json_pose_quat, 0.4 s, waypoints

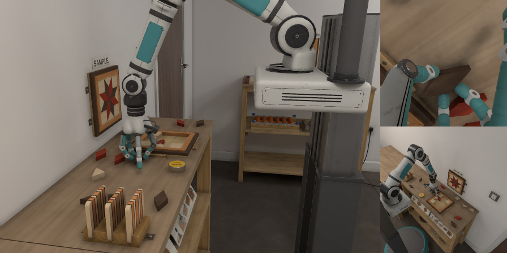R 552 59 25, 0 0 -100, 100 5 0, 33, tips 0 -24 146, 106 -35 134, 15 20 146, -14 20 146, -108 -35 133. Base. Camera 185 1080 465, 17 -94 -30, -98 -18 0
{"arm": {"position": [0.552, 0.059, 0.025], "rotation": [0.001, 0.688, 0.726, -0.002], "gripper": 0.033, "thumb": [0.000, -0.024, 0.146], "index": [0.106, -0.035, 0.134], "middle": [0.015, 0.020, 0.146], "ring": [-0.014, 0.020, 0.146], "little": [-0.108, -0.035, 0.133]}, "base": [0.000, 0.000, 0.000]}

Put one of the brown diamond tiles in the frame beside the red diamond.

{"arm": {"position": [0.533, 0.022, 0.071], "rotation": [-0.006, 0.661, 0.751, -0.001], "gripper": 0.018, "thumb": [0.000, -0.019, 0.144], "index": [0.097, -0.031, 0.141], "middle": [0.012, 0.017, 0.144], "ring": [-0.012, 0.016, 0.145], "little": [-0.099, -0.032, 0.139]}}
